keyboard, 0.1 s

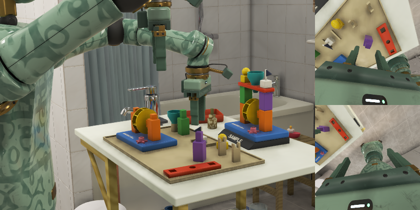R -2 146 1132, 0 100 0, 6 0 -100, 110. L 104 353 1423, -1 100 0, -38 -1 -92, 48. Base. Camera 485, -1 21 98, 100 4 0

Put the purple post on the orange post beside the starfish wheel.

L> f4
